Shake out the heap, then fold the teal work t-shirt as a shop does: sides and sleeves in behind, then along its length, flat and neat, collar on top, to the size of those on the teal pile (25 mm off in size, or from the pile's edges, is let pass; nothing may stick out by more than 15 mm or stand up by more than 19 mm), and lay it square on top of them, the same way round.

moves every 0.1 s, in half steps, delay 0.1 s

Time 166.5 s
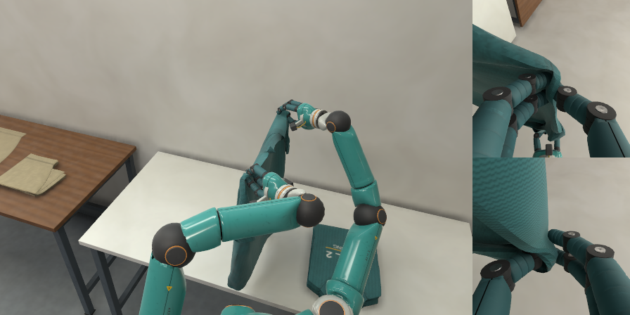C536 R544664532440529575468406511000t500492646i512504648m488504647e607705450 L515664447449525582471405510000t500504647i512493647m488494648e474657378

hold
hold
hold
hold
hold
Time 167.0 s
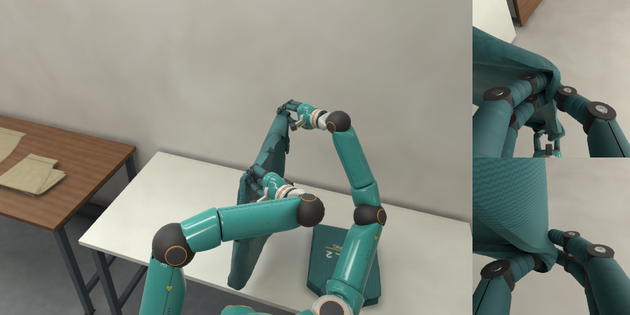C536 R544664532440529575468406511000t500492646i512504648m488504647e607705450 L515664447449525582471405510000t500504647i512493647m488494648e474657378

hold
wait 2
R496508500 L496508500498498498500
R490518503500500498500 L492518500498498496500
R486530505 L486528503498496494500
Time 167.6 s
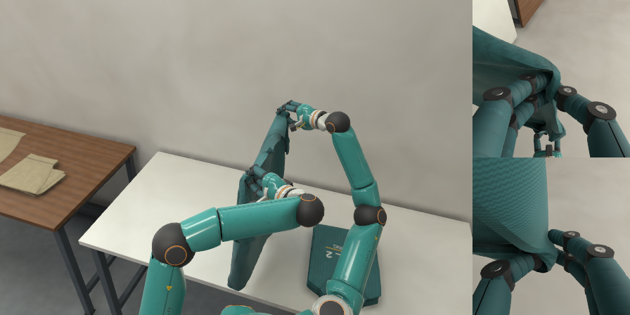C536 R543665532440530575467406511000t500492646i512504648m488504647e607706450 L515665447448526582470405511000t500504647i512493647m488494648e474657378

R480536505500500498500 L480534505496494492500
R478536507498500498500 L478536507494494492500
R476536507498500496500 L478536507496494492500
R474534507 L476534507496494492500
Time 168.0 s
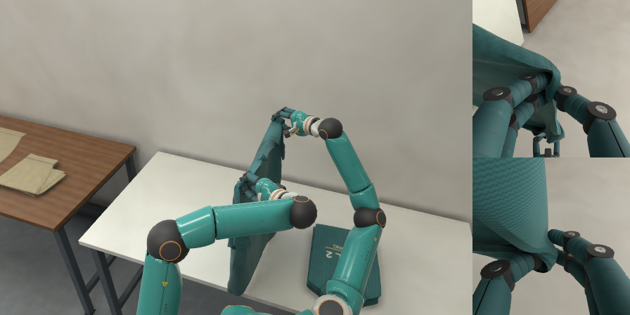C536 R539673533441531574466407512000t500492646i512504648m488504647e608709451 L511673448447531579464407512000t500504647i512493647m488494648e470658381

R474534509500500496500 L476532507494494492500
R474532509500500496500 L474530509491492490500
R473530511498500496500 L472530509491492490500
R471530512498500496500 L471528512494492492500
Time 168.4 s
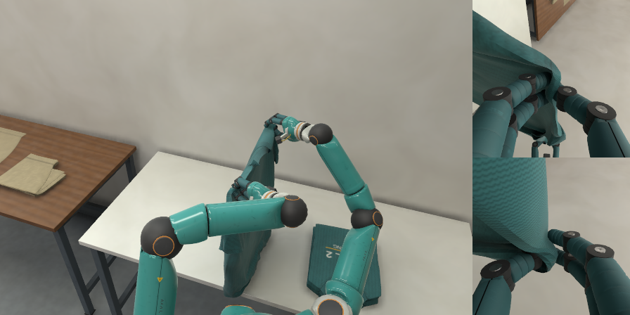C536 R534680535442533574463408512000t500492646i512504648m488504647e606712452 L505680450445538574458411515000t500504647i512493647m488494648e466659385

R469528512500500496500 L471528512494492492500
R469528514500500496500 L469528512492492492500
R469526514498500496500 L469526512492492492500
R467526514498500496500 L469526514491492490500
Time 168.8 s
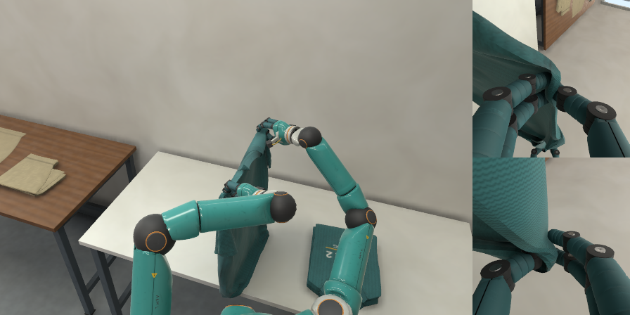C536 R527687538443536574460409513000t500492646i512504648m488504647e603714455 L498686453443545569452414517000t500504647i512493647m488494648e461661388

R467528514500500496500 L469526514491492490500
R469528514500500496500 L467526514494492492500
R469528514498500496500 L467528514494492492500
R469526512498500496500 L469528512492492492500
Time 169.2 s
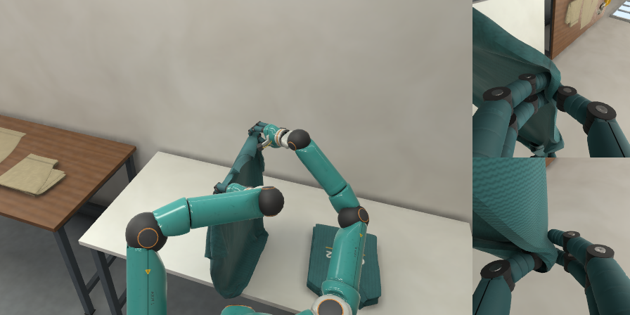C536 R520693541444538573457411514000t500492646i512504648m488504647e598715457 L491693455443552563445418518000t500504647i512493647m488494648e456663392

R471528512500500496500 L469528512492494492500
R471528512500500496500 L471526514492494492500
R473530513498502496500 L471528514492494492500
R473530513498502494500e480500505 L471528512492494492500e476508505
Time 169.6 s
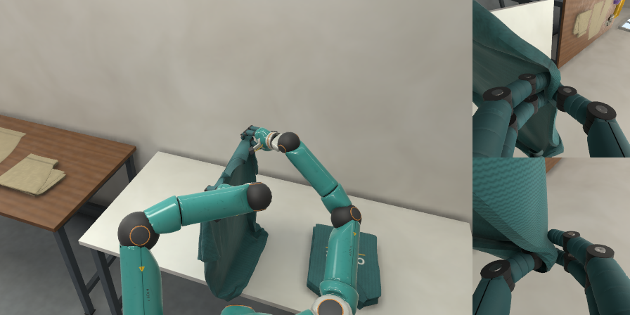C536 R513699543445541573455412515000t500492646i512504648m488504647e593717459 L485699458443560556440423521000t500504647i512493647m488494648e450666395

R473530511 L471530512492496492500e482502499
R470528510500502496500 L471528512492496494500e484498493
R473530511500502496500 L471528512492496494500e480504499
R473530513500502496500 L471528512492494492500e476510505
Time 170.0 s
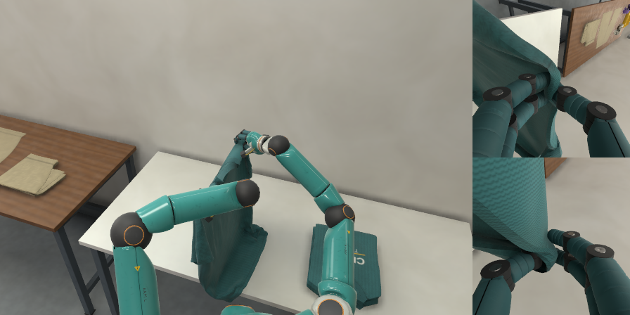C536 R507706546448544573452414517000t500492646i512504648m488504647e588717460 L478705461444566551436427523000t500504647i512493647m488495648e446667395

R473530513498502496500 L471530514492494492500
R473528511500500496500 L471530514492494492500
R473530511500500494500 L471530512492496492500
R473530511498502494500 L471528512494496494500
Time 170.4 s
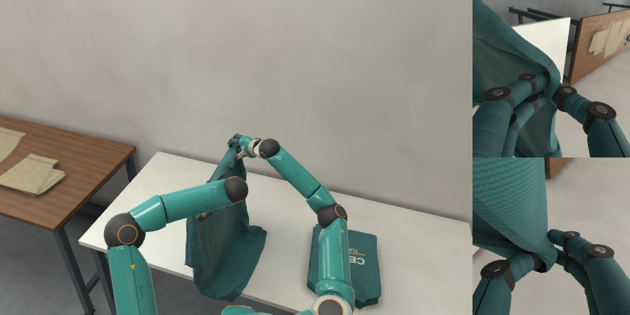C536 R501712548449546573449416517000t500492646i512504648m488504647e583719462 L472712463446572544430433525000t500504647i512493647m488495648e441670397

R475528511 L471528512494496494500
R475532511500502496500 L471530512492494492500
R475532513500502496500 L471530512492494492500
R473530511500502496500 L471530514492496492500
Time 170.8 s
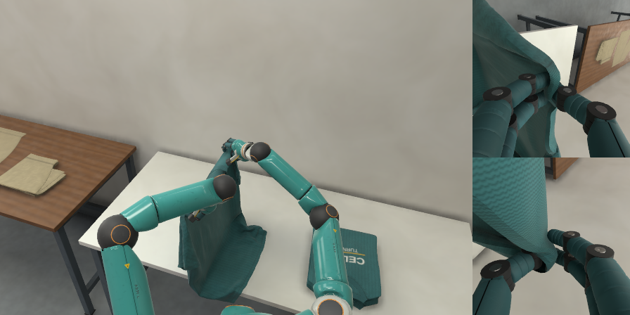C536 R495719550452548573446418519000t500492646i512504648m488504647e577721463 L466719466448577538426438526000t500504647i512493647m488495648e436673399

R473530511500500496500 L471530514490498493500
R473530513498500494500 L471530512490498493500
R473532513498502494500 L471530512490496493500
R473530511500502496500 L471530512490496491500
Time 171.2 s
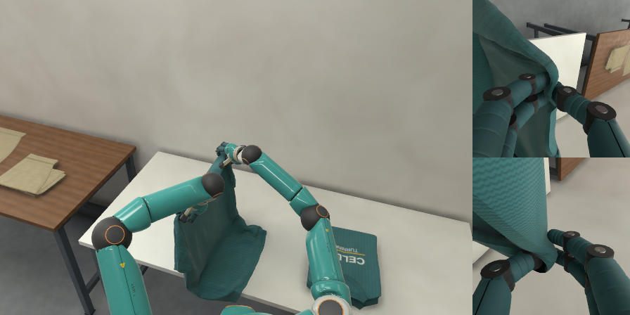C536 R490726553454551573443420520000t500492646i512504648m488504647e570723464 L459726469452582531422444529000t500504647i512493647m488495648e431677401

R475530511500502496500 L471530514491498490500
R475530513500502494500 L471528514492498492500
R473530511 L471530512490496493500
R473532511498502496500 L471532512490496493500
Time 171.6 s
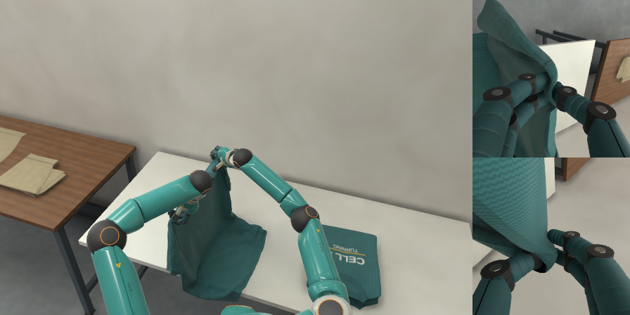C536 R484732556457553573441422521000t500492646i512504648m488504647e562724463 L453732471457587524418451531000t500504647i512493647m488495648e427682403

R473532513498502494500 L471530514491498490500
R473530511 L471530514491498490500
R475530511500502496500 L473528511492496492500
R481526511 L478524509492498494500
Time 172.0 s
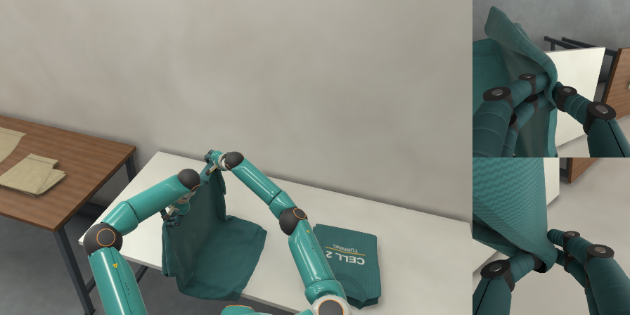C536 R478739558459555573439424523000t500492646i512504648m488504647e553725462 L447739474463591517414459532000t500504647i512493647m488495648e423687405

R484516507500500498500 L484518507494498496500
R492508504500500498500
R498502502 L498502500
hold
